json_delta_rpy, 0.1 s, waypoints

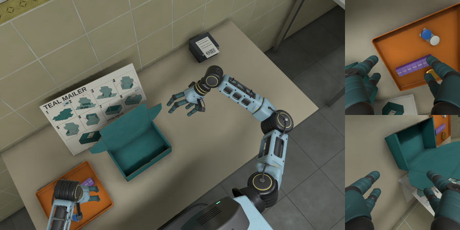R 523 -225 202, 13 60 -79, 36 71 60, 82, tips 19 -48 131, 19 51 131, -19 49 131, -19 -51 131. L 456 296 126, 4 1 -100, 37 93 2, 84, tips 19 50 131, 19 -51 131, -19 -51 131, -19 51 131. Base. Camera 111 98 1331, 33 -23 -92, -58 -81 -1

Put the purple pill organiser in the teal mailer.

{"right": {"position": {"x": 33.7, "y": 12.8, "z": 40.0}, "rotation": {"roll": 14.0, "pitch": 18.8, "yaw": -17.5}, "grip": 0.54, "thumb": {"thumb_x": 0.0, "thumb_y": 12.0, "thumb_z": 0.0}, "index": {"index_x": 0.0, "index_y": -12.0, "index_z": 0.0}, "middle": {"middle_x": 0.0, "middle_y": -11.0, "middle_z": 0.0}, "ring": {"ring_x": 0.0, "ring_y": 12.0, "ring_z": 0.0}}, "left": {"position": {"x": 27.9, "y": 4.6, "z": -10.0}, "rotation": {"roll": 1.8, "pitch": -0.7, "yaw": -25.0}, "grip": 0.68, "thumb": {"thumb_x": 0.0, "thumb_y": -2.0, "thumb_z": 0.0}, "index": {"index_x": 0.0, "index_y": 4.5, "index_z": -0.5}, "middle": {"middle_x": 0.0, "middle_y": 4.5, "middle_z": -0.5}, "ring": {"ring_x": 0.0, "ring_y": -4.5, "ring_z": -0.5}}, "base": {"forward": 0.2, "left": 0.4, "turn_left": 0.0}}
